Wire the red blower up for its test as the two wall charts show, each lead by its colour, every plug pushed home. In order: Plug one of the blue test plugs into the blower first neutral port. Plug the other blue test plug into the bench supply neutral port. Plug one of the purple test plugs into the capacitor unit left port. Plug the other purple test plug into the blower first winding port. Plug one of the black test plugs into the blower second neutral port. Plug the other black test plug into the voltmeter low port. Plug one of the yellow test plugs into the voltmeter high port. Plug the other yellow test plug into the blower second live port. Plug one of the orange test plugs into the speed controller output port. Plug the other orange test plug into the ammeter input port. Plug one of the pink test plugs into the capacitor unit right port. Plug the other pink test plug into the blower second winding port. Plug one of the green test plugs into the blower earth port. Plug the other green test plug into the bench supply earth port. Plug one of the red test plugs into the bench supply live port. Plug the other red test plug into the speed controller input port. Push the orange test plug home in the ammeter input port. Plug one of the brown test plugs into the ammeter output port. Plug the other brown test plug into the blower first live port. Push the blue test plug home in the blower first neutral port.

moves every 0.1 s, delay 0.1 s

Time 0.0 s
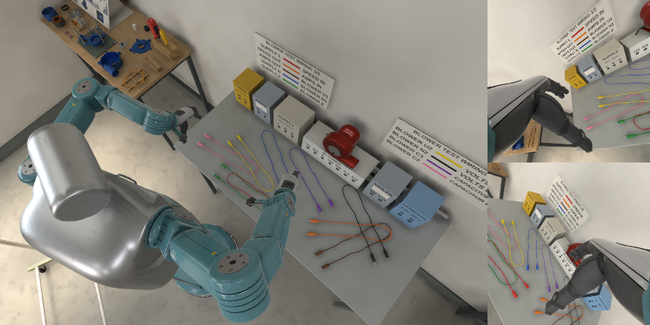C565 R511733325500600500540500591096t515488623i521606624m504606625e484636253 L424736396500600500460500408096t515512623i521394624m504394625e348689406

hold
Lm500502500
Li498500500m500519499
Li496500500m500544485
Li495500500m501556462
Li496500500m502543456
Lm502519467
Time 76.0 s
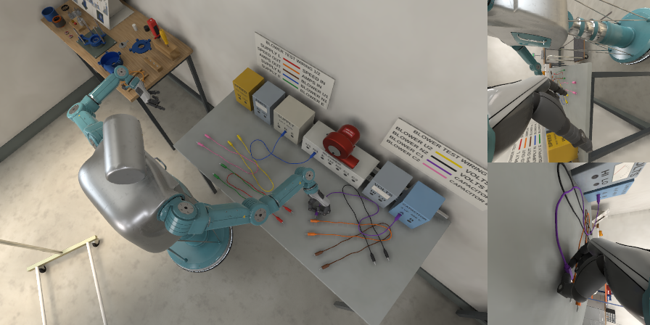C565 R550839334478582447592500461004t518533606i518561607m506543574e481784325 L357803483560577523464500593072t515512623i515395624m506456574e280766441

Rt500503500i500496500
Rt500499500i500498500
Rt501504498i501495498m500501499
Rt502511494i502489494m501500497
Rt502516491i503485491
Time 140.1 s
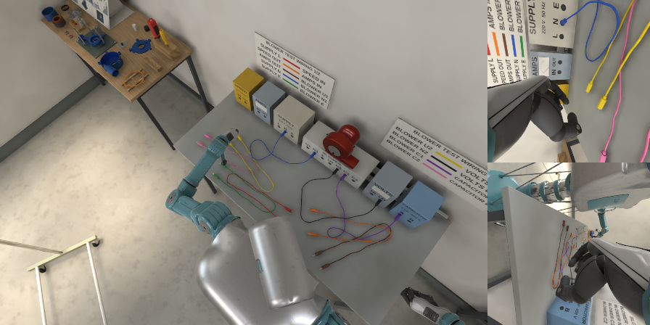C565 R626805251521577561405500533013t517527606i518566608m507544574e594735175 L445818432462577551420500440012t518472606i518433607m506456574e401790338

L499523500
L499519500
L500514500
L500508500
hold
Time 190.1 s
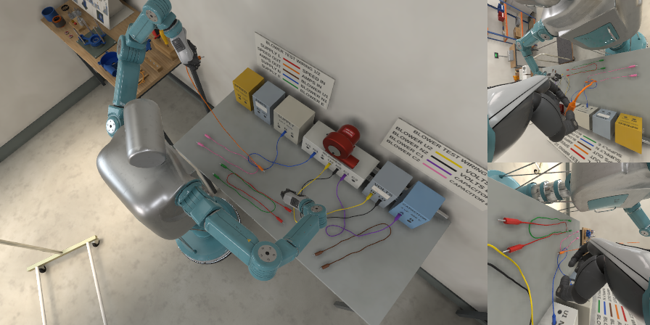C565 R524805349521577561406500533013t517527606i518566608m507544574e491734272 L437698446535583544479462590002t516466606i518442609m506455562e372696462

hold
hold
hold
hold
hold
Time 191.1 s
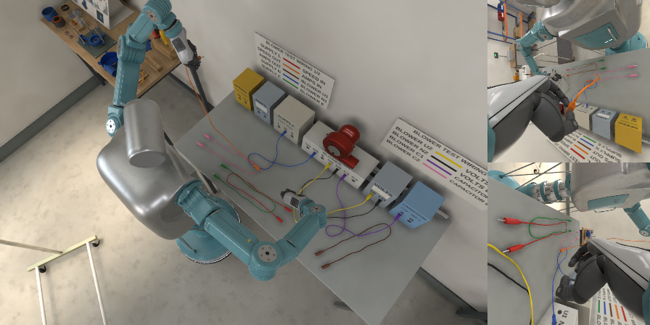C565 R524805348521577561406500533013t517527606i518566608m507544574e491734272 L437698446535583544479461590002t516466606i518442609m506455562e372696462

L503542508498497498500
L504549509497496498500t502491495i502511493e485530524
L504555509495494497500t502489494i503513492m500500501e482534524
L505558509495493496500t502487493i503514491e481536522
L505560510495493496500t502485492i503516490e479538520
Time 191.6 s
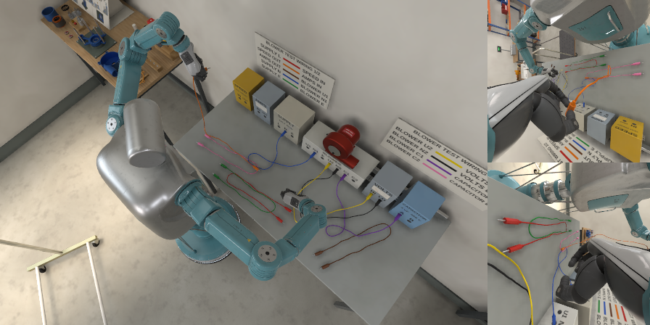C565 R524805348521577561406500533013t517527606i518566608m507544574e491734272 L439720449535584542471466590002t517466606i518442609m506455562e365709473

L505560510494493495500t503483491i504517489e479538517
L504560510494492495500t502483490i503518488e479537514
L504560510494491495500e479535510
L505560509495491494500t502482489e479535508
L505560509495491494500e479534506
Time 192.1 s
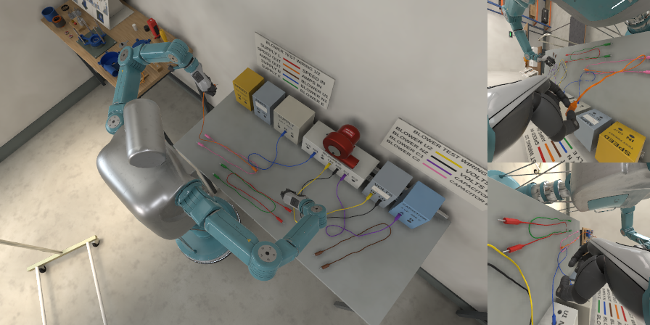C565 R524805348521577561406500533013t517527606i518566608m507544574e491734272 L442751455537584540456478587002t517466607i519443608m506455563e354729480

L505559510495491494500e482532503
L504560510495491494500e483532501
L504560510496492493500e484531499
L505560510497492493500
L505560510497493494500
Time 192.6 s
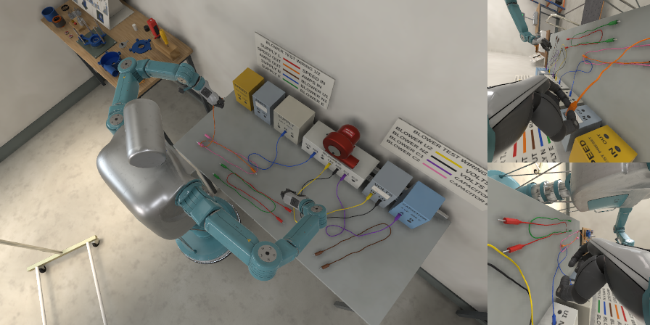C565 R524805348521577561406500533013t517527606i518566608m507544574e491734272 L445786460540583539439492579002t517466607i519443609m506455563e344749481

L506560511498493495500
L512557515498494496500
L518553520499496497500
L524545525500498498500
L527537528
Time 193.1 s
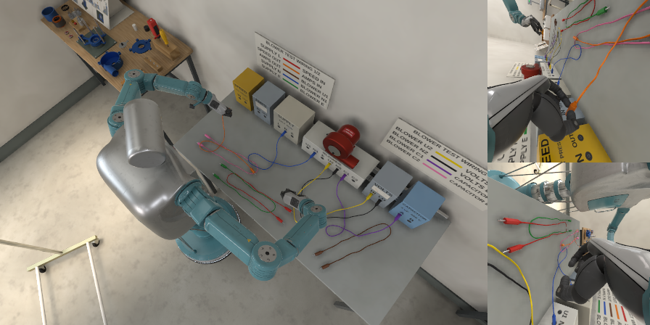C565 R524805348521577561406500533013t517527606i518566608m507544574e491734272 L451816468542581540431500573002t517466607i519443609m506455563e347763478

L527527527
L524519523e526504496
L519511519
L514504515
L508501508
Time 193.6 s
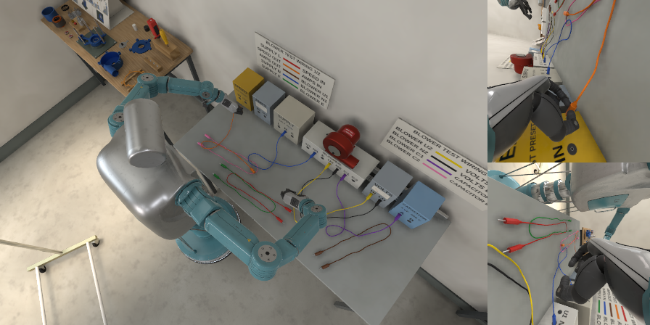C565 R524805348521577561406500533013t517527606i518566608m507544574e491734272 L461827479543581540431500573002t517466607i519443609m506455563e358766477

hold
hold
hold
hold
L502497501494494506500
L504494503489490511500
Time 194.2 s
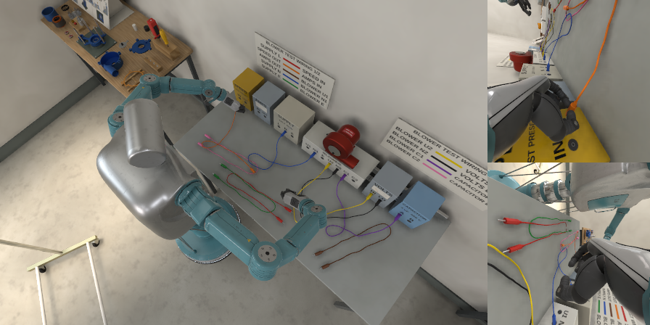C565 R524805348521577561406500533013t517527606i518566608m507544574e491734272 L463827482543581541431500573002t517466607i519443609m506455563e360767477

L506495504491492509500
L506498505
L505500506
L504500506500501500500
L503500505t503482488i503516489
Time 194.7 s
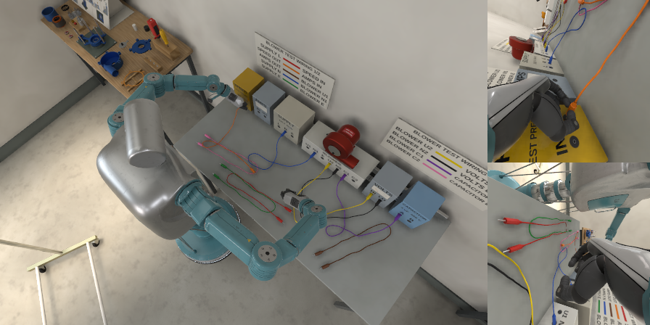C565 R524805348521577561406500533013t517527606i518566608m507544574e491734272 L465826483530589534424500565002t517466607i519443608m506455563e366765476

hold
L501500504501500499500
hold
hold
hold
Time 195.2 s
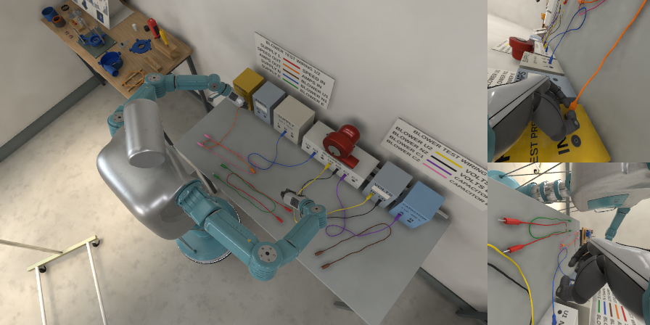C565 R524805348521577561406500533013t517527606i518566608m507544574e491734272 L466826484531589534425500566002t518467607i518443608m506455563e367765476

hold
L499500502505499496500
L498500502510499491500
L498500501511500490500
L498500501508500492500e490499503
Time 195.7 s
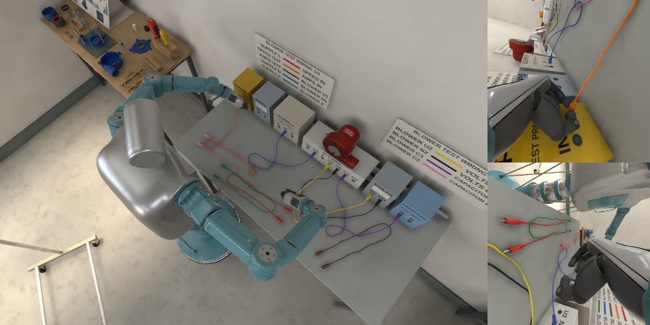C565 R524805348521577561406500533013t517527606i518566608m507544574e491734272 L466826484537583542425500566002t518466607i518443608m506455563e364765476

L499500502501500499500
L500499502495500505500
L500499502495500505500
hold
hold
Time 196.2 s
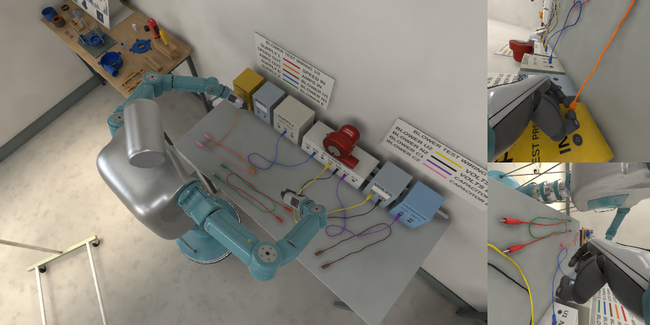C565 R524805348521577561406500533013t517527606i518566608m507544574e491734272 L466825484536584541425500566002t518466607i518443608m506455563e364764477

hold
hold
L502499505502502498500
L504499509503503496500
L506498512503503497500
L508499512
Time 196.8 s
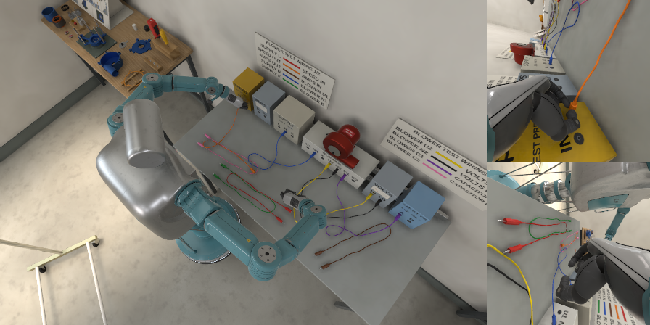C565 R524805348521576561406500533013t517527606i518566608m507544574e491734272 L467825485540582542427500569002t520466607i518443608m506455563e364765476

Li503516491
hold
L501503503t500488494i502511495
L501502503500500500500i502511494
Lt500487493i502512494
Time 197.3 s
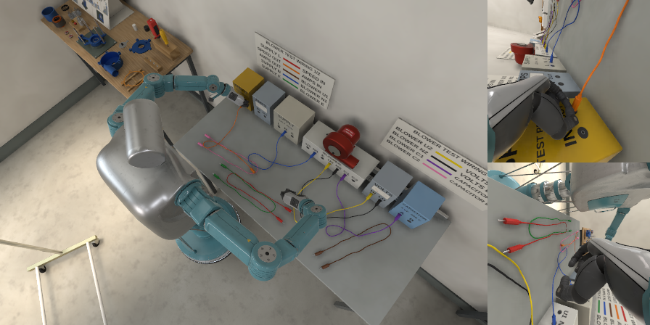C565 R524805348521577561406500533013t517527606i518566608m507544574e491734272 L468824487541581542428500570000t520460604i520450605m506455563e366765476

Lt500486492i502512493
Li503513493
L500502502t500488493i502510494
L500501501t499496499i500501498m500502503
L496502497t499506502i499490502m500500506
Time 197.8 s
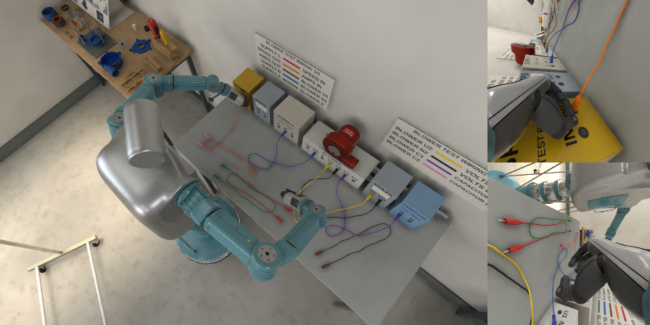C565 R524805348521577561406500533013t517527606i518566608m507544574e491734272 L468824487541581542428500570000t519460605i520450606m506455563e365765476

L489505490501499499500t498509501i498486502m500501507
L485507485502500498500t499510501m500500505
L484509484502500498500i498491502m500500502e484499504
L488505489t500503501i500497501m500500502
L494502494m500500502
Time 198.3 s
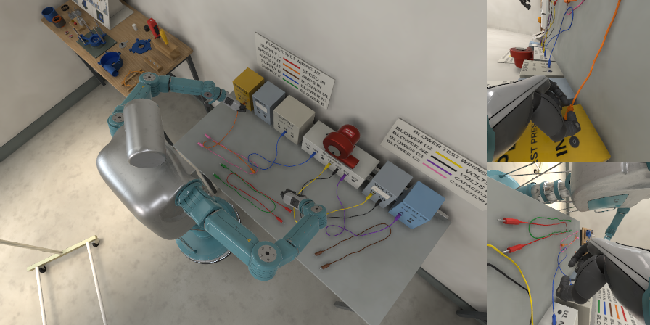C565 R524805348521577561406500533013t517527606i518566608m507544574e491734272 L463827482542579544428500569009t518470606i517435608m506456570e360765477

L498501498500500500500i500501500m500500504
L500500500
L500500500
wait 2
Lt500495500i501505500
hold
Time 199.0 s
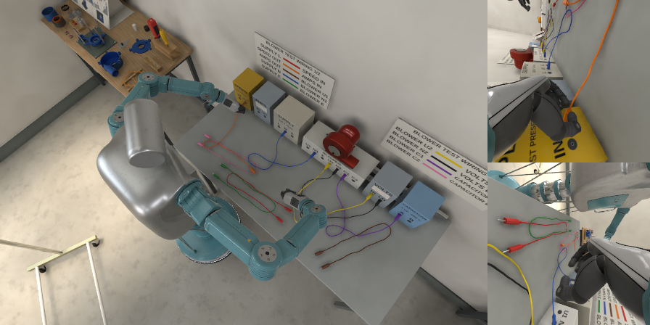C565 R524805348521577561406500533013t517527606i518566608m507544574e491734272 L462827481542579545428500569009t518470607i518436608m506457574e358765478

Li501506500
Li500504500
hold
Lt500499500
Lt500498500
Lt500500498i501503498
Lt500500499i500501500
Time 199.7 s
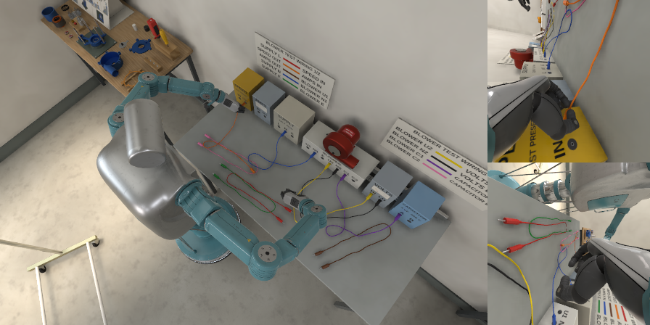C565 R524805348521577561406500533013t517527606i518566608m507544574e491734272 L462827481542579544428500569000t518464607i518442608m506456574e358765478

Lt500500499i500502499
L501501501t500496499i500504498m500500498
L502501502t501493497i502507496m500500497
L503501504t500495498i501506497m500500497
L504499506t500499501i500499501m500500502
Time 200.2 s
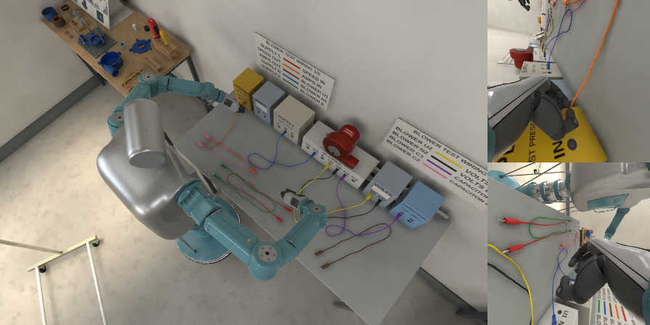C565 R524805348521577561406500533013t517527606i518566608m507544574e491734272 L462827481542579544428500569000t518463606i519444607m506456572e358765477

L505498507t499499501i499498501
L506497508t499499501m500500502
L506497509501500499500m500500501
L508497510
L508498510t499499500i500502500m500500499
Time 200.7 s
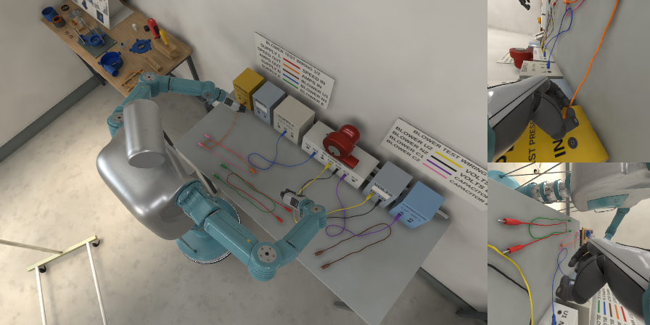C565 R524805348521576561406500533013t517527606i518566608m507544574e491734272 L463827482542579544428500569000t519462606i519443607m506457574e360765477

Lt499497498i500504498m500500497
Lt499496498i500505498
Lt499495498m500500497
Lt499494497i501506498m500500497
Li501507498m500500497
L503497507
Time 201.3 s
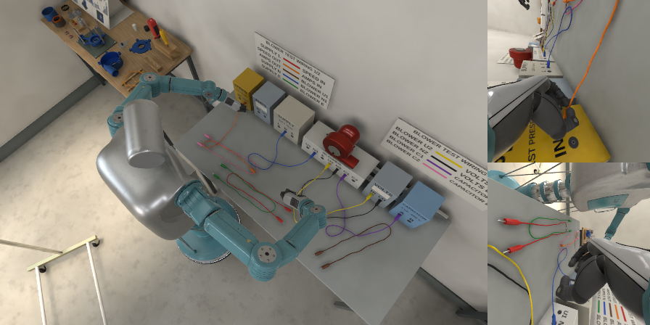C565 R524805348521576561406500533013t517527606i518566608m507544574e491734272 L464827483542579544428500570000t519462605i519443606m506456570e361765477

L501499502t499499499i500502499m500500501
L499500499500500500500t498506502i499495501m500500502
L499500499t499509501i499491501m500499504
Lt499510502i499490501
L500500499t499507502i499494501m500500502
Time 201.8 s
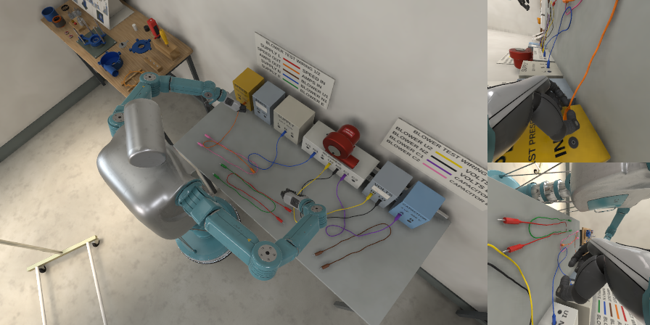C565 R524805348521577561406500533013t517527606i518566608m507544574e491734272 L464827482543579544428500570009t518470607i518435607m506456572e360765477

L499498498t499503500m500501502
L495492495t500501499
L492485490
L489481480500502500500
L489481471500506500500e489489504
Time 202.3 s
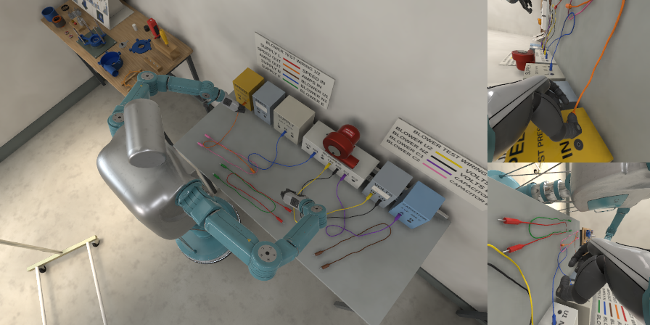C565 R524805348521577561406500533013t517527606i518566608m507544574e491734272 L462823479543579544428500570013t517473606i517433608m506457574e358763478

L492486463500516500500e496489503
L496493459500524500500e503492502
L498497460500527500500e508499500
L499499463500527499500e510506497
L500498467500528499500
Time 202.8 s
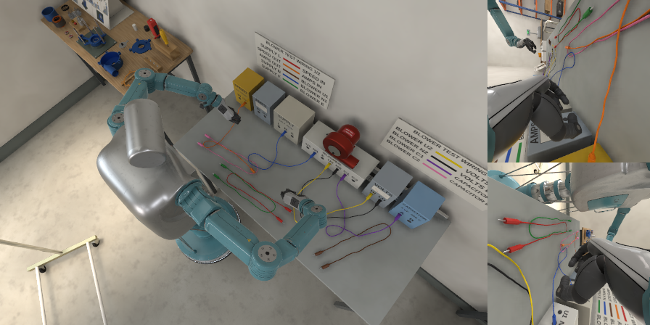C565 R524805348521577561406500533013t517527606i518566608m507544574e491735272 L459818459555579528457499590013t518473606i517433608m506457574e356760479

L500499469500528499500
L500499470499528499500
L500499471499527499500
L500499471500527499500
L500499471500527500500e527503491
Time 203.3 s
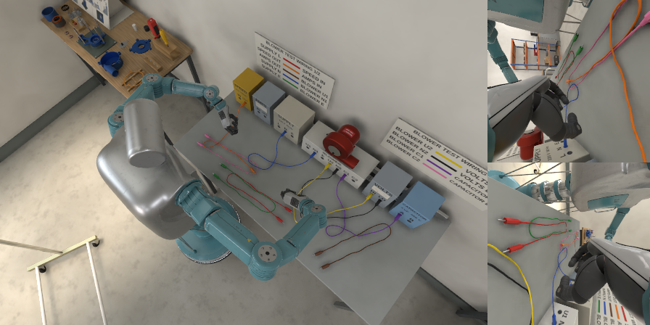C565 R524805348521577561406500533013t517527606i518566608m507544574e491734272 L460817442563577497505500600013t518473606i517433608m506457574e364766476

L499499471500528500500e530501490
L499499471500528500500e531501487
L500499469500527499500e532501484
L500499467500527499500e533500482
L499499465500527500500e534500480
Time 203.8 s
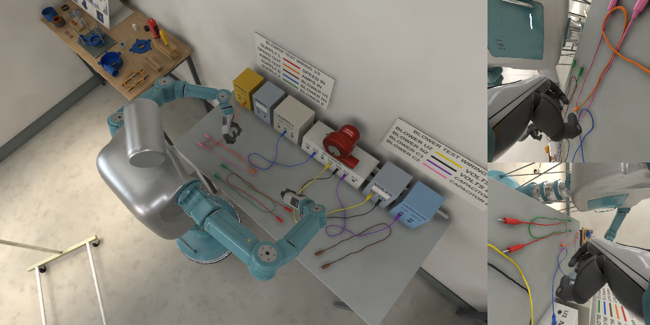C565 R524805348521577561406500533013t517527606i518566608m507544574e491734272 L460816423553577464557499582013t518473606i517433608m506457574e383767469

L499499464500525500500e533499478
L500499466500520500500
L500499472500514500500
L499500485500507500500
L499500495
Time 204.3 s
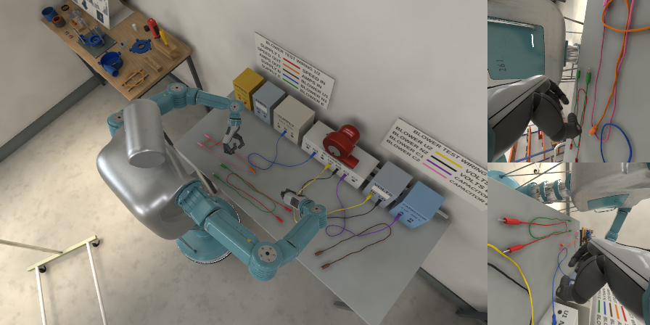C565 R524805348521577561406500533013t517527606i518566608m507544574e491734272 L460816407539576449580500561013t518473606i517433608m506457574e395767460

L500500500
hold
hold
B500494500
B500480501
B499464501
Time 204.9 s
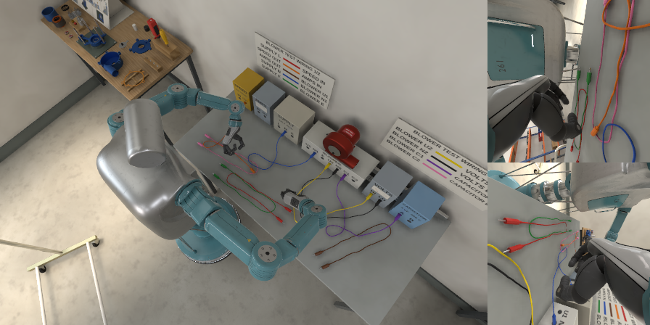C565 R525804348522577560406500533013t517527606i518566608m507544574e494734270 L460816406539576449580500560013t518473606i517433608m506457574e398767457

B499454502
B499453502
B500460501
B500474501
hold
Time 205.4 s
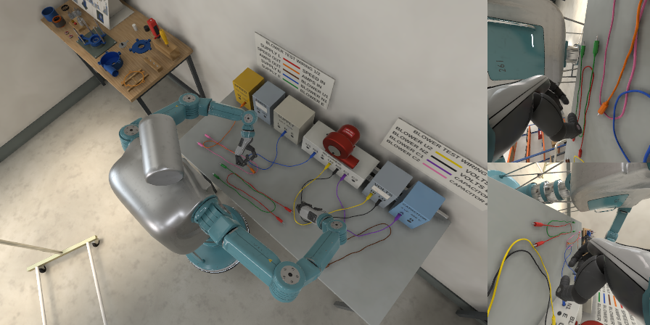C565 R541805332521577561405500533013t517527606i518566608m507544574e508734256 L476816391539577449579500561013t518473606i517433608m506457574e411767444

hold
hold
hold
hold
hold
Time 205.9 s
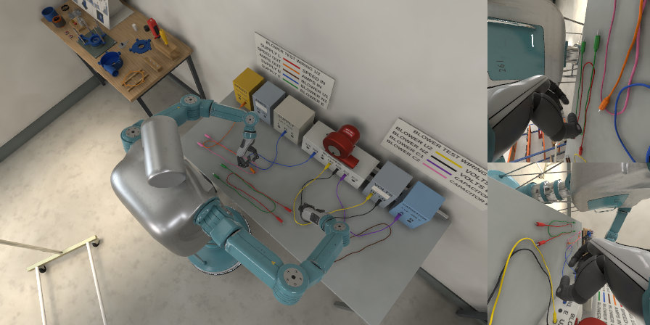C565 R542805332521577561405500532013t517527606i518566608m507544574e510734255 L477816390540576449579500561013t518473606i517433608m506457574e412767442

hold
hold
hold
L500514500
L500526500
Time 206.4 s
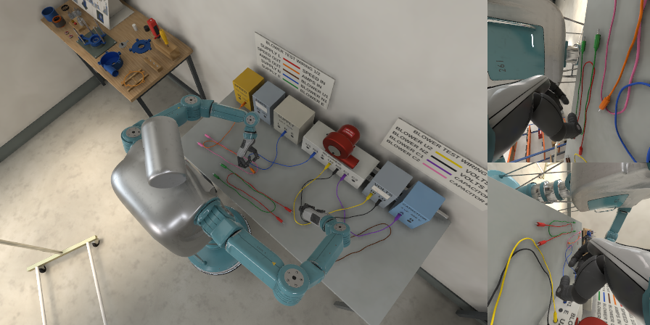C565 R542805331521577561405500532013t517527606i518566608m507544574e510734255 L477816389539576449579500561013t518473606i517433608m506457574e412767442

L500528500
L500522500
L499513500
hold
hold
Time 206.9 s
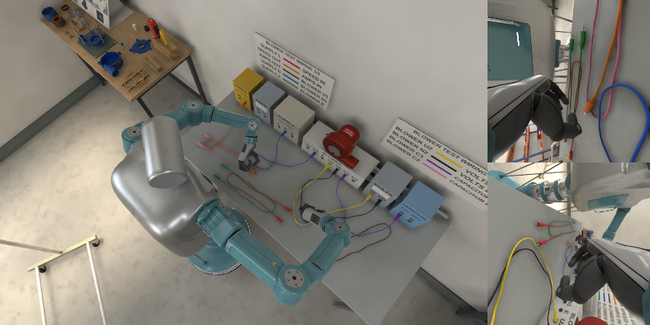C565 R542805331521577561405500532013t517527606i518566608m507544574e510734255 L477827389539576449579500561013t518473606i517433608m506457574e413773439

hold
hold
L501509500498500499500
L500518501496500498500
L500522501496500498500
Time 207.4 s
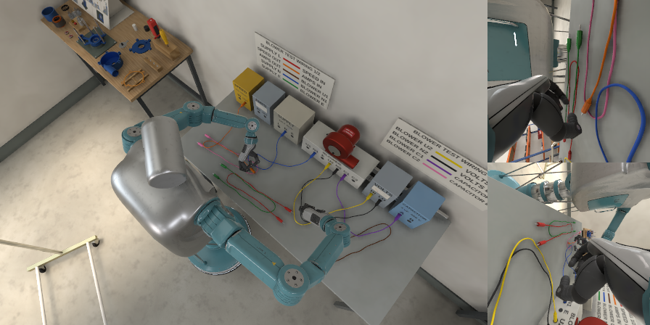C565 R542805331521577561405500532013t517527606i518566608m507544574e510734255 L477831390540574447579500561013t518473606i517433608m506457574e412776437

L500520501497499498500e500508494
L500516500
L500511500
L500506500
hold
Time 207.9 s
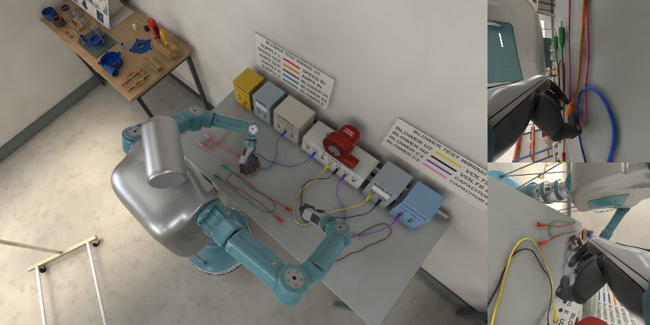C565 R542805331521577561405500532013t517527606i518566608m507544574e510734255 L477838390542572445579501561013t518473606i517433608m506457574e413778435

hold
hold
Lt500495500i501505500
hold
Li501505499
Li500505500
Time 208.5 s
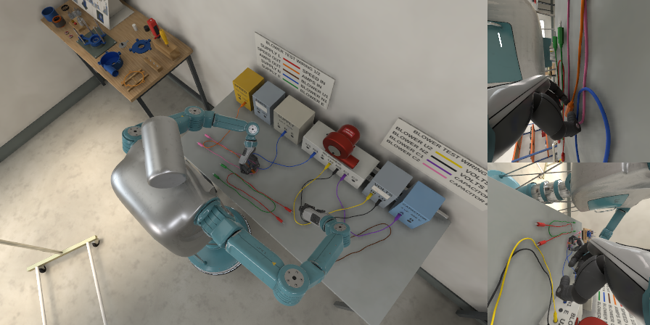C565 R542805331521577561405500532013t517527606i518566608m507544574e510734255 L477838390542572445579500561006t517469606i518438608m506457574e412779435

Lt500499500i500505500
Lt500499500i500505500
Lt500497500i501505500
Lt500501500i500501499
Lt501493497i502507496m500500499
